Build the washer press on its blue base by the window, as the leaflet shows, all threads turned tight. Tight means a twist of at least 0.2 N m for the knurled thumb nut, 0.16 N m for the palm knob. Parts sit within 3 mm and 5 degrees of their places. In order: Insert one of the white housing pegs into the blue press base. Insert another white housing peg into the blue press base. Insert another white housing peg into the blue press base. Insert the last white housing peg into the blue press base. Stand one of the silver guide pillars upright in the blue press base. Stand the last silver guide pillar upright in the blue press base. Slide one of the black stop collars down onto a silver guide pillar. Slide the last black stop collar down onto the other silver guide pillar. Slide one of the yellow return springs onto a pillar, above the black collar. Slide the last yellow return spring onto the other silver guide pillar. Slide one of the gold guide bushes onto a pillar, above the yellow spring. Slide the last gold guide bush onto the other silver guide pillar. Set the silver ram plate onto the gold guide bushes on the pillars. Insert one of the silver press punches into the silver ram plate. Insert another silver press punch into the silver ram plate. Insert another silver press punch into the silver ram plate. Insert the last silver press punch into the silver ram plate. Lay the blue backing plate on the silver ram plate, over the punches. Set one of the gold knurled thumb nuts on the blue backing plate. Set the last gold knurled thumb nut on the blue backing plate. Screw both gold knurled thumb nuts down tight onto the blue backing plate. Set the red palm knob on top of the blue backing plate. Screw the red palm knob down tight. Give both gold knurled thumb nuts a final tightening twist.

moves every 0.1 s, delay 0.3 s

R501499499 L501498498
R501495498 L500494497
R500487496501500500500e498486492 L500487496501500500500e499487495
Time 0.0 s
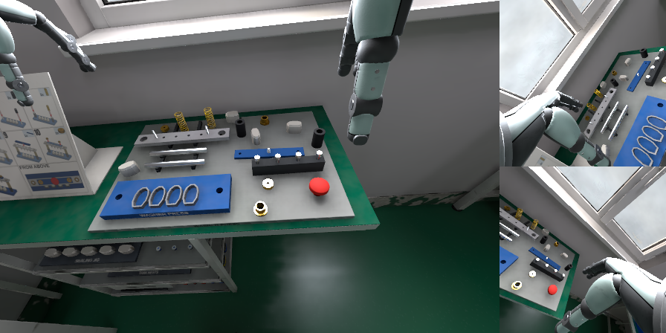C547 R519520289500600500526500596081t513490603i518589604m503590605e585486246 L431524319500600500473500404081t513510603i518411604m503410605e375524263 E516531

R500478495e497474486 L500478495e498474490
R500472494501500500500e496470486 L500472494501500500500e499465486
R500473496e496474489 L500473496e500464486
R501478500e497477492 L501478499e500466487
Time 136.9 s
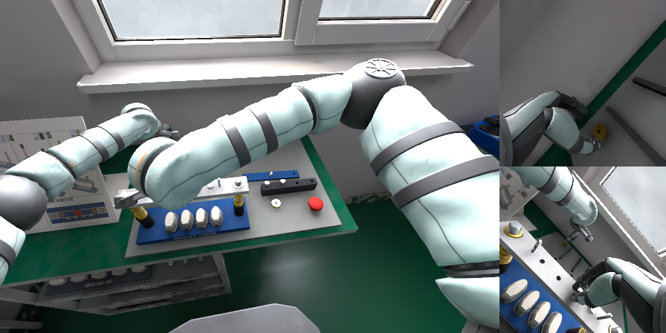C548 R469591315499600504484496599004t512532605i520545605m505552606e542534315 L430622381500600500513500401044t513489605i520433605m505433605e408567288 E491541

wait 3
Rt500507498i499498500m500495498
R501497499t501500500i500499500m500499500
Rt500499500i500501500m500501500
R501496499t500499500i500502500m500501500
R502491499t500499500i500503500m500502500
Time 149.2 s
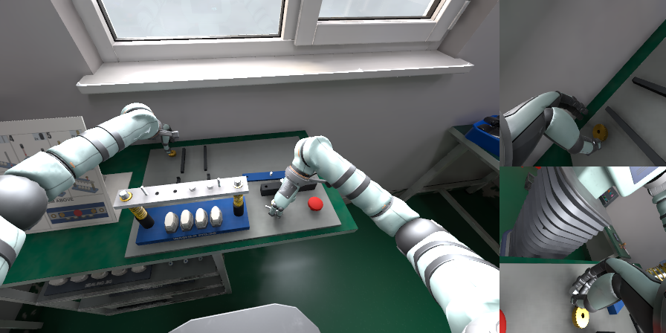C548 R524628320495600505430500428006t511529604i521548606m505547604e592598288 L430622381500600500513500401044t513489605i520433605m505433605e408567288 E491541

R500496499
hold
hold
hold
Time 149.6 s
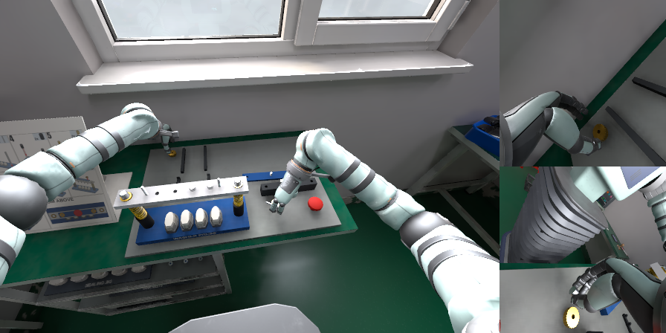C548 R524623320495600505430500428006t511529604i521548606m505547604e593595290 L430622381500600500513500401044t513489605i520433605m505433605e408567288 E491541

R499493499499503498500
R498485499498508495500
R497471499497515490500e501479516
R494456500494523485500e500464525
R488446500490528482500e495450533
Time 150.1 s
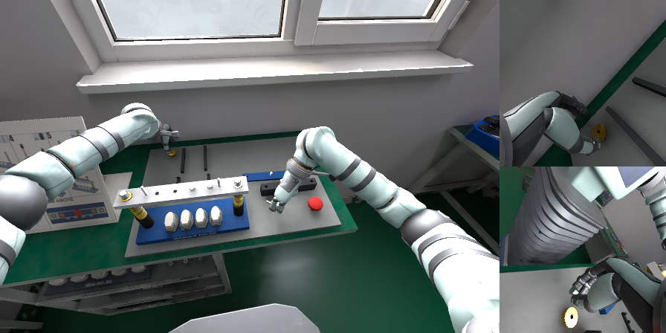C548 R524621320498600504428501431006t511529604i521548606m505547604e593594291 L430622381500600500513500401044t513489605i520433605m505433605e408567288 E491541

R484441500487531481500e488442534
R478441500484531482500e481443530
R471444500482530485500
R463451499480530488500
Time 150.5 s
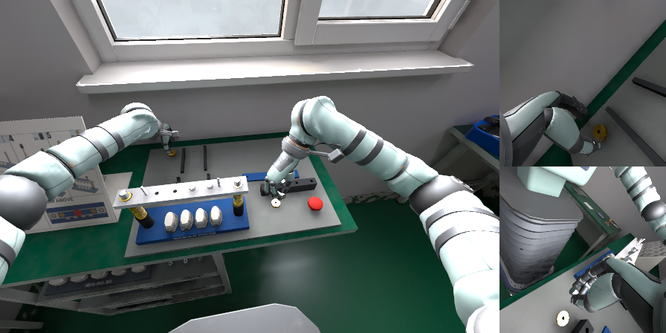C548 R521601320521597489410515460006t511529604i521548606m505547604e593578301 L430621381500600500513500401044t513489605i520433605m505433605e408567288 E491541

R457458498478529491500i498490496m500496499
R451468497477528494500
R446478496478527498500
R443489495478526502500
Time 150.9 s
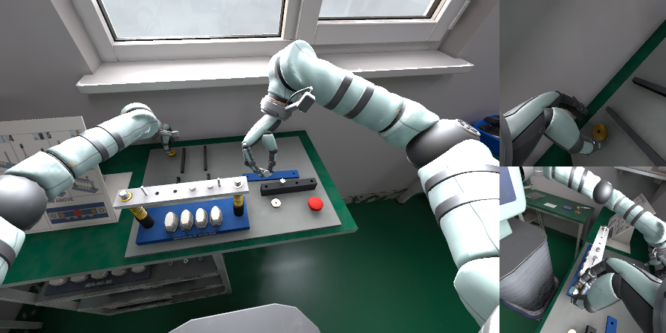C548 R507578319528583451405530497006t511529604i521548606m505547604e583555312 L430622381500600500513500401044t513489605i520433605m505433605e408567288 E491541

R442498494478525505500
R444508493480524508500
R448515493484522510500
R458519494490515508500
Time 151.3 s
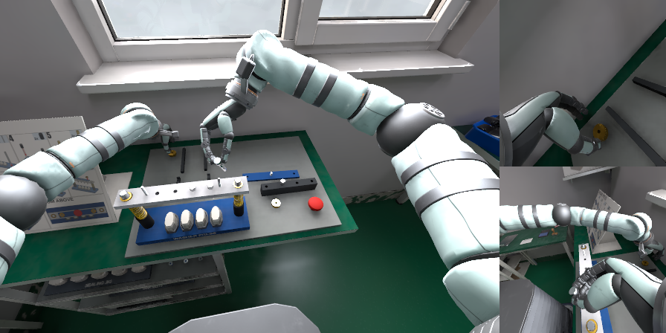C548 R482569317504559419410537522006t511529604i521547606m505548605e569550316 L430622381500600500513500401044t513489605i520433605m505433605e408567288 E491541

R470520495495508506500
R483517497498504503500
R494511498
R499506498t504513496m500495497
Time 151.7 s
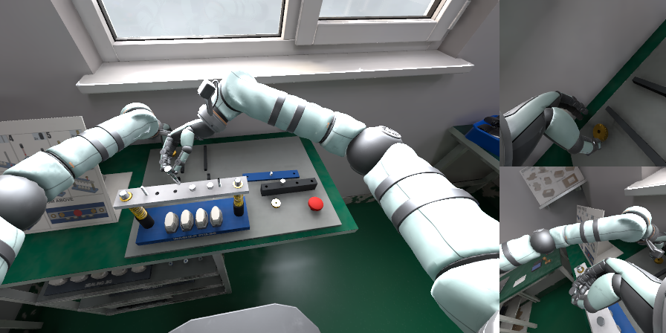C548 R461575314476539411414534538006t511529604i521547606m505548605e559562315 L430622381500600500513500401044t513489605i520433605m505433605e408567287 E491541

hold
hold
hold
hold
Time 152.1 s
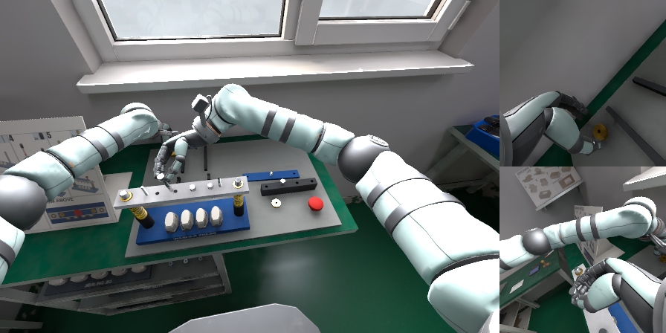C548 R457580314474538411414533539006t511529604i521547606m506547605e556567314 L430622381500600500513500401044t513489605i520433605m505433605e408567287 E491541

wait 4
R502499499
hold
Rt505514496i496490496m499497499
hold
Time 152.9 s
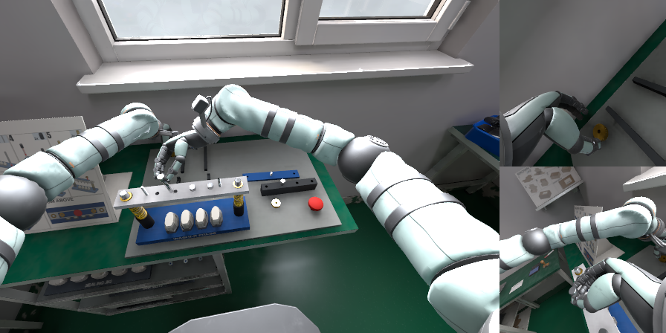C548 R457580314474538411414533540006t511528604i521547606m506547604e557567314 L430622381500600500513500401044t513489605i520433605m505433605e408567287 E491541

hold
R501499499501500498500
R501499500503500495500
R501500501504500493500
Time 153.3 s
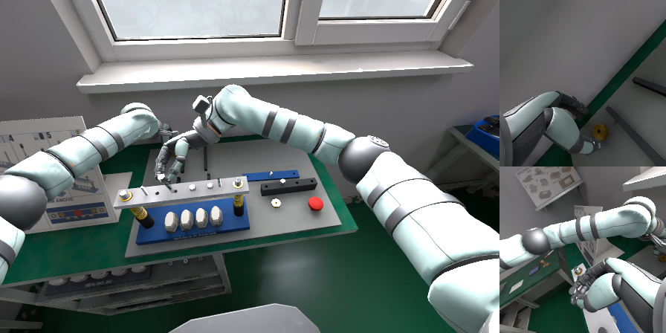C548 R458580314474538411414533540006t512528605i520548606m505546604e557567314 L430622381500600500513500401044t513489605i520433605m505433605e408567287 E491541

R501501502504500492500
R500500501503500494500
R500499499502500497500t503514495i499489496m500498499
hold
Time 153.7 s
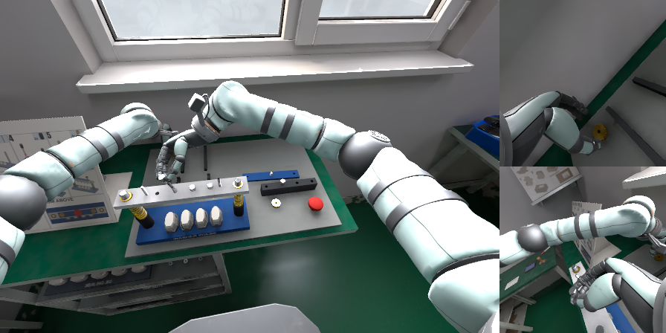C548 R458581314476543413417537541006t512528605i519548606m505546604e556564315 L430622381500600500513500401044t513489605i520433605m505433605e408567287 E491541

hold
hold
R501499499501500500500
R500500498
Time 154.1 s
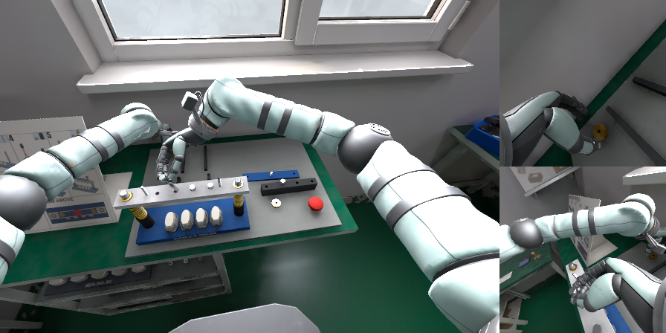C548 R458581315479547414419541542006t512529604i521548606m505547604e555561316 L430622381500600500513500401044t513489605i520433605m505433605e408567287 E491541

R500500498
R500501499
R499501499
R499501498500500501500
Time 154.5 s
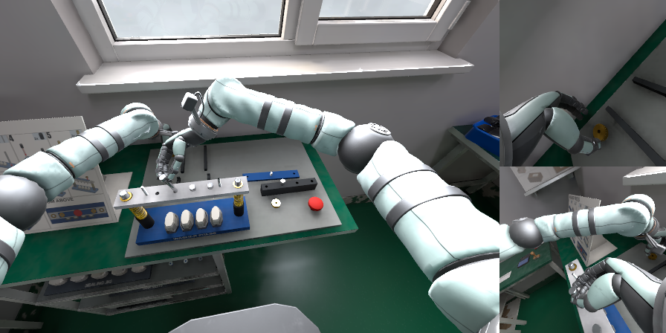C548 R458582315479547415419540542006t512529604i521548606m505547604e555561316 L430622381500600500513500401044t513489605i520433605m505433605e408567287 E491541

R500500498500500503500
R501500498499500505500
R504500500496500509500
R507500501494500514500
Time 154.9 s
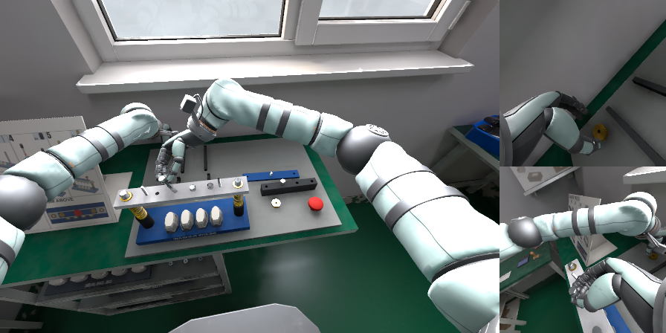C548 R457583315479547414419540542006t512529604i521548606m505547604e554562315 L430622381500600500513500401044t513489605i520433605m505433605e408567287 E491541

R508501502494500515500
R508502502494500513500
R505500500496500508500
hold
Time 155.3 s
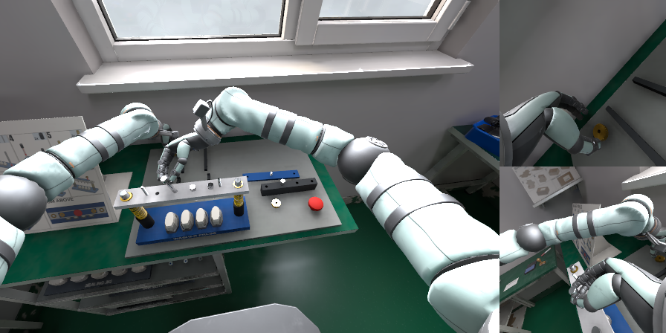C548 R458583315473540412414531540006t512529604i521548606m505547604e557569314 L430622381500600500513500401044t513489605i520433605m505433605e408567288 E491541

hold
hold
hold
R500503499
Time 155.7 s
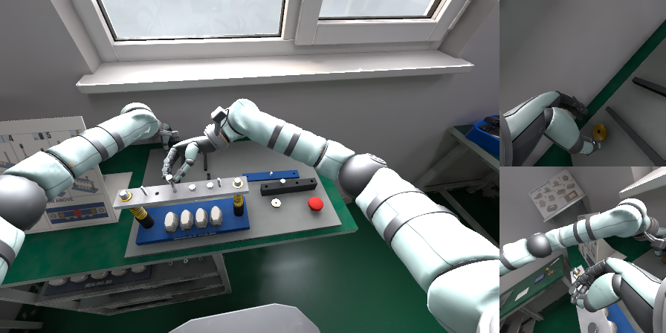C548 R460583316468531410411522539006t512529604i521548606m505547604e559576311 L430622381500600500513500401044t513489605i520433605m505433605e408567287 E491541

R500507499
R501511498i496488495m500498499
R501512498
R501509499
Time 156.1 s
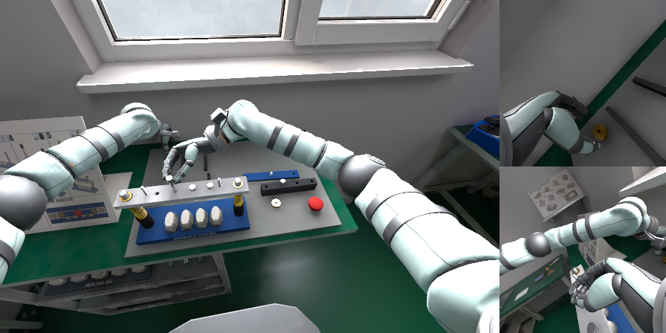C548 R460585316468531410411522539006t512529604i521548606m505547604e559576311 L430622381500600500513500401044t513489605i520433605m505433605e408567287 E491541

R501504499
hold
hold
hold
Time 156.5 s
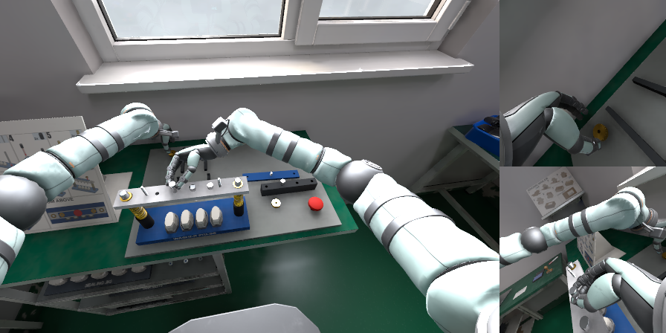C548 R460590316468531410411522539006t511529604i520548606m505547604e559579310 L430622381500600500513500401044t513489605i520433605m505433605e408567287 E491541

Rt502507498i499494498m500499500
R501497499t500501500i500499500m500500501
R501497500t500499500i500501500m500501500
R501497500t500498500i500501500m500502500
R502495502t500498500i499502500m500503500
R503493505t501498500i499503500m500504500
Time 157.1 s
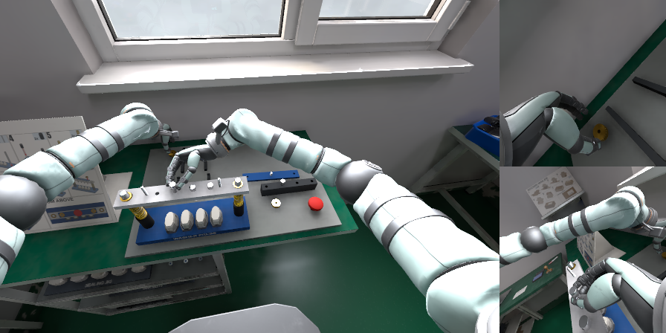C548 R460590316468531410411522539007t511528605i520549606m505547605e559579310 L430622381500600500513500401044t513489605i520433605m505433605e408567288 E491541

R507489511501501499500t501493500i500510499m500509500
R515485517503503497500t501491500i500511499m500511500
R529485517508510492500
R542489514514516487500t501496500i500504500m500505501
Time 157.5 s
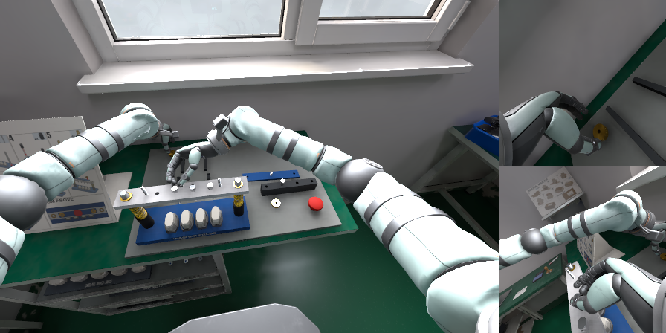C548 R460588318468531410411522539012t511526605i519551606m505550605e559578310 L430622381500600500513500401044t513489605i520433605m505433605e408567288 E491541

R553496513518519482500
R559501513521521479500
R559506513522521478500
R557510513522520477500
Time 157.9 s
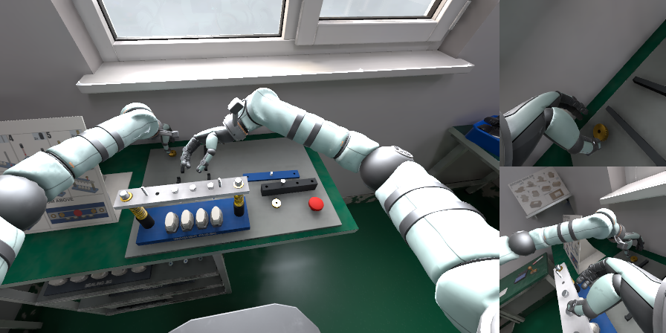C548 R472584325460545420420526554031t512518605i519562605m505560605e573569312 L430622381500600500513500401044t513489605i520433605m505433605e408567287 E491541

R555515513522518476500
R554519513521517475500
R550524512521516475500
R545529511520513476500
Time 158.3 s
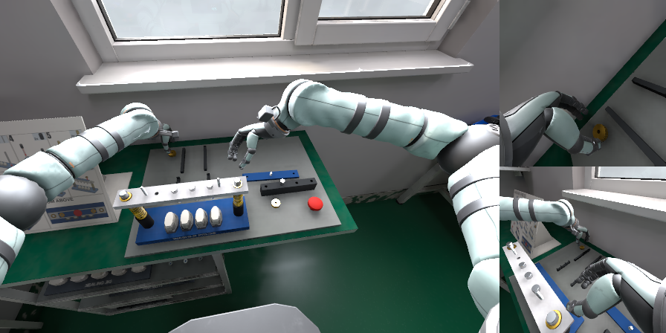C548 R497588333460580455452524584032t513517605i519562606m505561606e596552306 L430621381500600500513500401044t513489605i520433605m505433605e408567288 E491541

R535531508515510480500
R523530505510506485500
R512523503505503491500
R505513501
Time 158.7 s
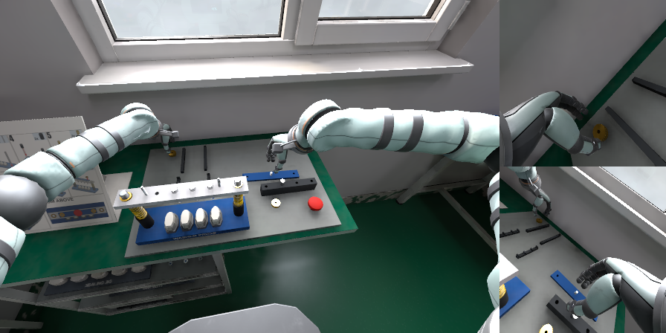C548 R521599340486599490480507598032t513517605i519562606m505561606e604547301 L430622381500600500513500401044t513489605i520433605m505433605e408567288 E491541

R502505499
hold
hold
R499499499
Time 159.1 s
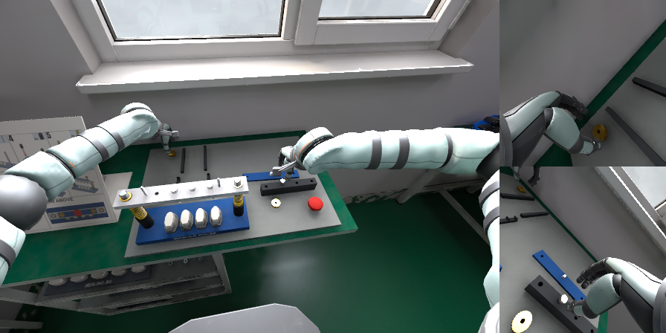C548 R528610342500600500487500599032t513517605i519562606m505561606e603551301 L430622381500600500513500401044t513489605i520433605m505433605e408567288 E491541

hold
hold
hold
hold
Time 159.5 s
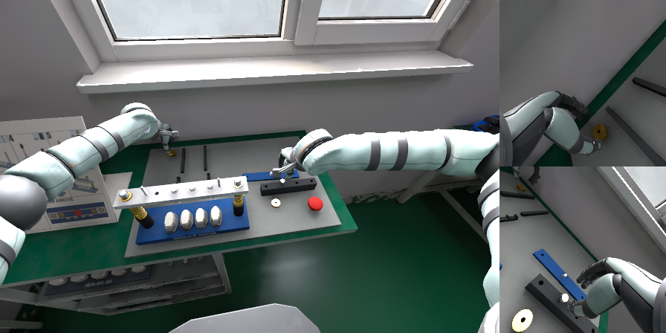C548 R528610342500600500487500599032t513517605i519562606m505561606e603552301 L430622381500600500513500401044t513489605i520433605m505433605e408567288 E491541

hold
R499498499
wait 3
R499501498t500507500i501494500m500494500
R499505498t500513500i501488500m500488500
R499510498t500512500i500487500m500488500
R499515498t500505499i499497499m500497499
R500516498i500497499m500497499
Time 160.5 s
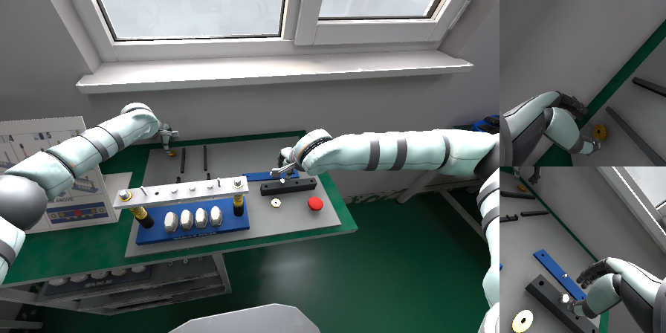C548 R528611342500600500487500599029t513518605i520561606m505560606e603552302 L430622381500600500513500401044t513489605i520433605m505433605e408567288 E491541

R500512498t500502499i500497499m500498499
R500507498t501507498i499494499m500495499
R500502499
Rt501508498
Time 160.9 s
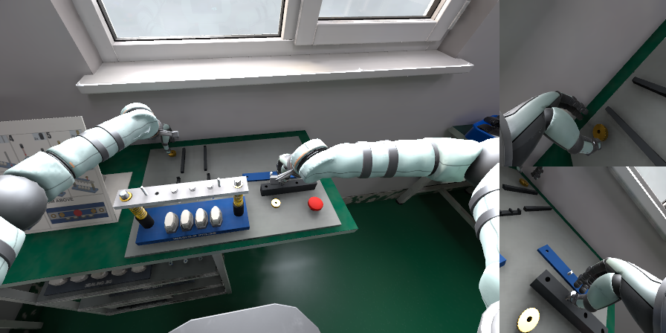C548 R527617342500600500487500599010t513529604i520551605m506551605e602556302 L430622381500600500513500401044t513489605i520433605m505433605e408567288 E491541

Rt500509497m499496498
Rt501510497i500496499m499495498
Rt501511497
R500500499t501512496i499495498m500494498
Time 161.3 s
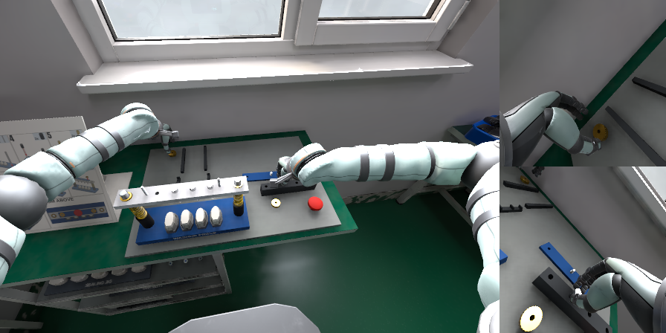C548 R527619342500600500487500599007t513529604i520548605m506549605e602557302 L430622381500600500513500401044t513489605i520433605m505433605e408567288 E491541

hold
R500499499
R500496499
R500488499
R500481499t500508498i499497499m500495498
R500482499
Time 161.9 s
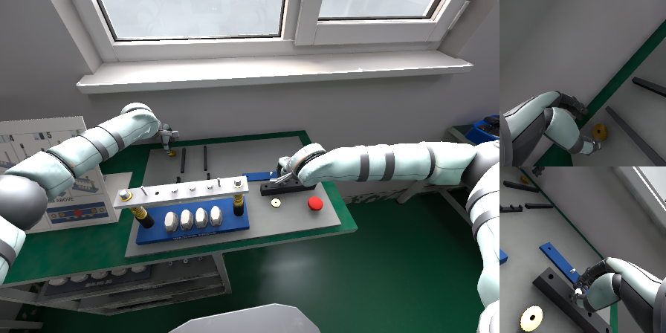C548 R527619342500600500487500599006t513530604i520547605m505549605e602557302 L430622381500600500513500401044t513489605i520433605m505433605e408567288 E491541

R500487499
R500492499
hold
hold
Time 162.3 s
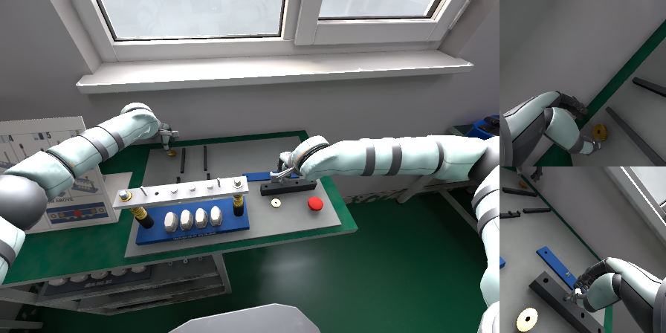C548 R528613341500600500487500599007t513529604i520548605m505549605e603554302 L430621381500600500513500401044t513489605i520433605m505433605e408567288 E491541

hold
R499495499
R499490499
R498479498
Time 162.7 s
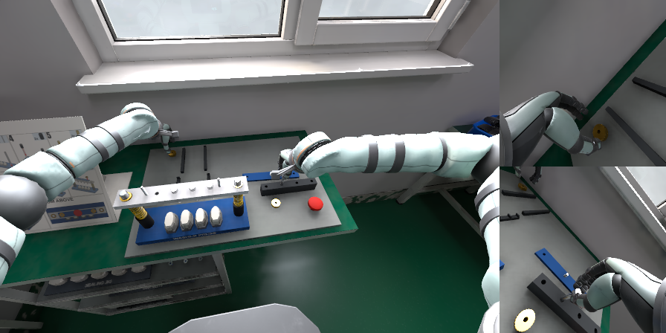C548 R528612342500600500487500599007t513529604i520548605m505549605e603553302 L430622381500600500513500401044t513489605i520433605m505433605e408567288 E491541

R495466497
R488455494
R479450491500499500500
R467452487t499509497
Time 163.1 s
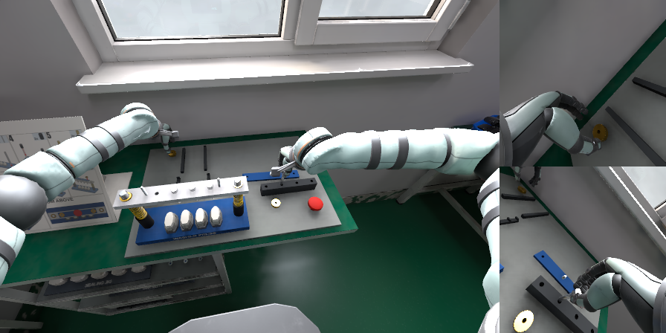C548 R527607341500600500487500599007t513529604i520548605m505549605e603550302 L430622381500600500513500401044t513489605i520433605m505433605e408567288 E491541

R459456484t500511496i500496498m500494497
R452464482t500512496i499495499m500493497
R447471480t500512496
R445477478500499500500
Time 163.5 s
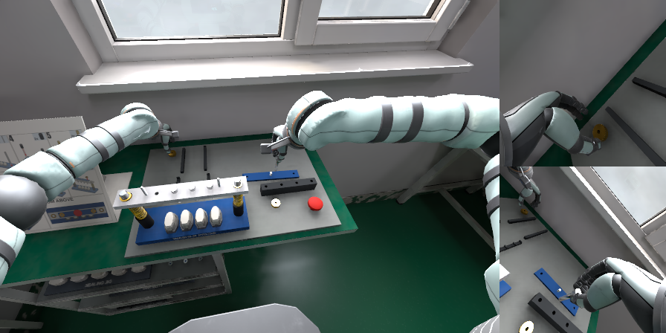C548 R518587338500600500486500599007t513529604i520548605m505549605e596539306 L430621381500600500513500401044t513489605i520433605m505433605e408567288 E491541

R444482477i499495498
R443487477t500511497m499493497
R443491477t500510497i499496498m499494497
R443496477500499501500e440496495
